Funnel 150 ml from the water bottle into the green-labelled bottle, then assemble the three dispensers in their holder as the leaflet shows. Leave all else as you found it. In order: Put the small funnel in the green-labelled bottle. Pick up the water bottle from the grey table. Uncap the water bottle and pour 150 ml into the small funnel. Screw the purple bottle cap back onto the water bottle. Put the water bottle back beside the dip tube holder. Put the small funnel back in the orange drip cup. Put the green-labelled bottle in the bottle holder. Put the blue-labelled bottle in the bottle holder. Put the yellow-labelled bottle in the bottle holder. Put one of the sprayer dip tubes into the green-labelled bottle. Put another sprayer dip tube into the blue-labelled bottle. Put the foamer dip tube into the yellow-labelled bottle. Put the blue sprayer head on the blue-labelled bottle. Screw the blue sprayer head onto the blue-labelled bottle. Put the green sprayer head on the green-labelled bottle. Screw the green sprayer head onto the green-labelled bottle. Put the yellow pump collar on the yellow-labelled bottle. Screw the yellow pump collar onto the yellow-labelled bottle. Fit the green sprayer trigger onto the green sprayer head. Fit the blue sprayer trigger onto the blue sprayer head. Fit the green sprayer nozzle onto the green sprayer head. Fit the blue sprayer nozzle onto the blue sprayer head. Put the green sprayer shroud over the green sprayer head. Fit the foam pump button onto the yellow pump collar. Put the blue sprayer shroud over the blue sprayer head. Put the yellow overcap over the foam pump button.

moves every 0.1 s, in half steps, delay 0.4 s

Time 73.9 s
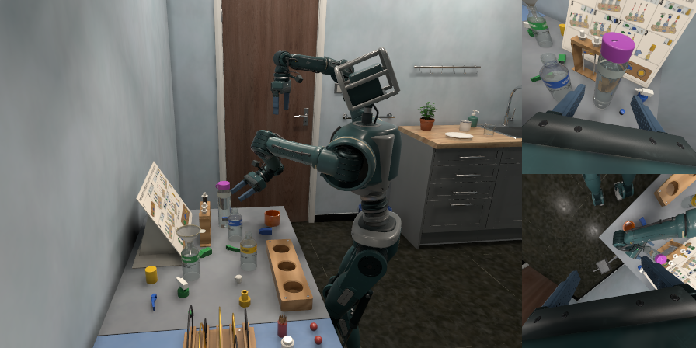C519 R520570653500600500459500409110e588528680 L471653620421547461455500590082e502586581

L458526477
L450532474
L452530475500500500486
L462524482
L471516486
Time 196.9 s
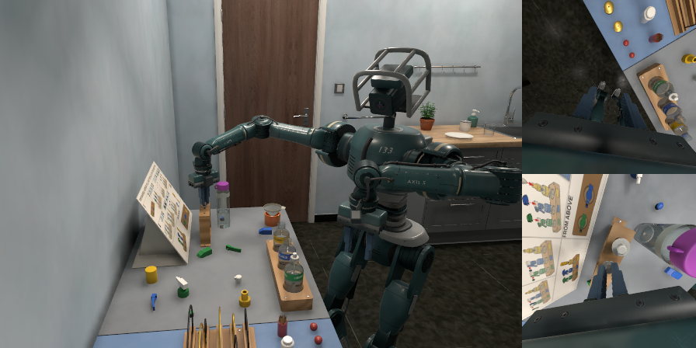C519 R442651593500600500575500566011e498582640 L562627461500600500422500562044e636575450

R500410500
R502422501
R503438499
R500466500
hold
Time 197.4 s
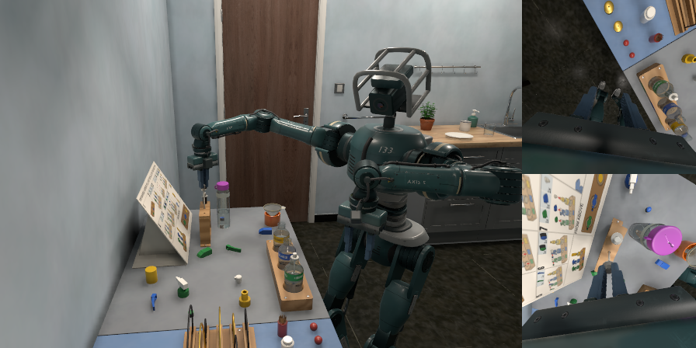C519 R442631592500600500575500566011e500576640 L562627461500600500422500562044e636575450

hold
R500500500
R506498494
R533492472
R563486446e507482504
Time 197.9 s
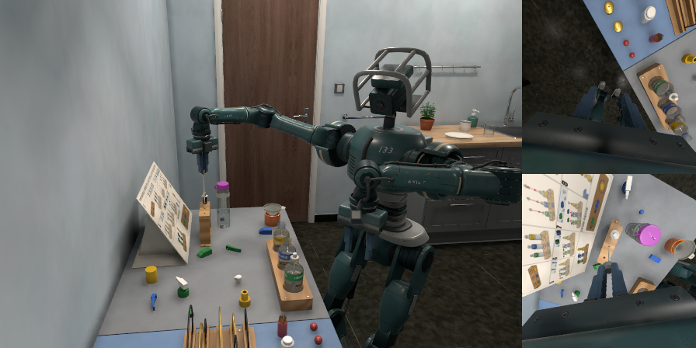C519 R442618592500600500575500566011e500571639 L562627460500600500422500562044e636575450

R584478428500498500500
R594474421498496499500
R595474419499496497500
R595474419499496497500
R597472418498494499500e503468463
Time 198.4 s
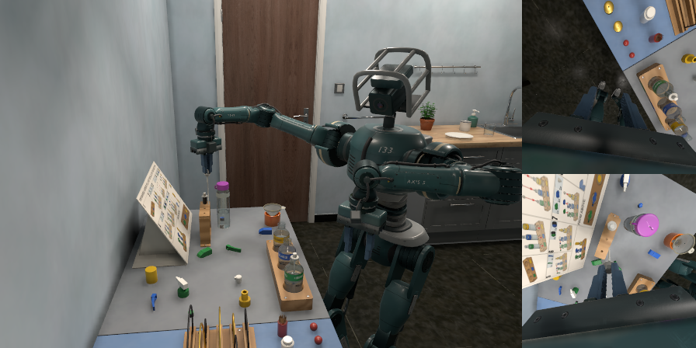C519 R449616587500600500575500566011e501570639 L562627461500600500422500562044e636575450

R597472418498494499500e506464458
R596474420501494498500
R596478420501492498500
R597482418498492499500
R599490419498492499500
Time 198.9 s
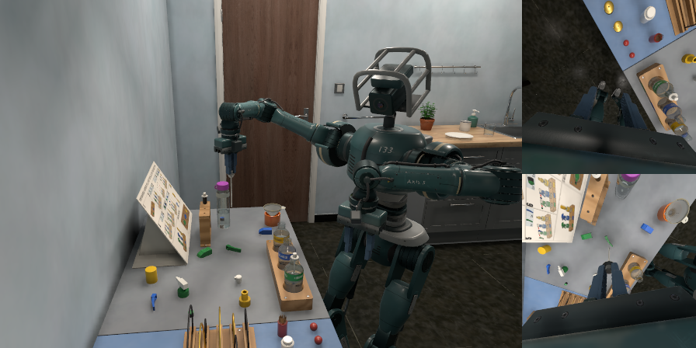C519 R474609565500600500572500569011e502563634 L562627460500600500422500562044e636575450

R597500418498492499500
R594510416498490499500e517478420
R585520419498490499500
R569528428498492499500
R544544452
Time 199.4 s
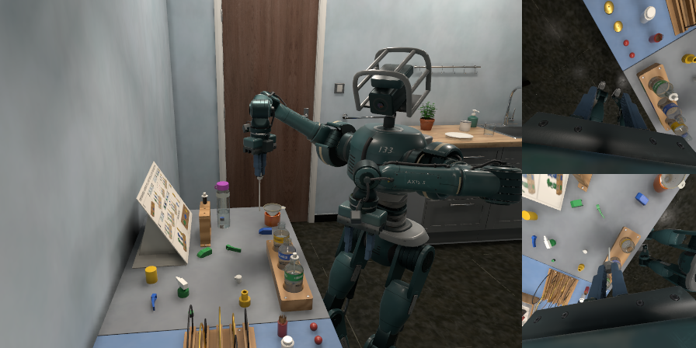C519 R500604543500600500568500574011e504555618 L562627461500600500422500562044e636575450

R520552477
R504536493
hold
R500500500
hold
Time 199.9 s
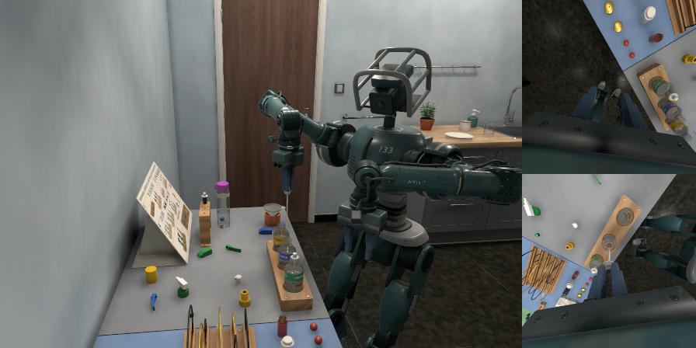C519 R520610524500600500562500578011e508553598 L562627460500600500422500562044e636575450

hold
R499504502
R499508502502500501500
R499520502
R498534499
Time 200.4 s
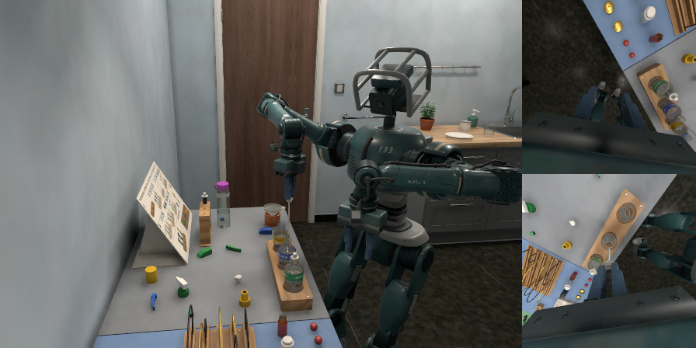C519 R520615523500600499562500578011e507554597 L562627460500600500422500562044e636575450

R498550499
R500564500
R500570500
R500572500
R500570500
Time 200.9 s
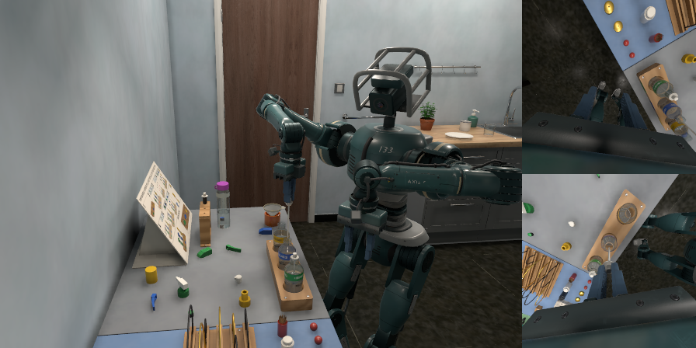C519 R520619523500600500563500578011e506556596 L562627460500600500422500562044e636575450

R500566500
R500556500
R500546500
R500534500
R500522500
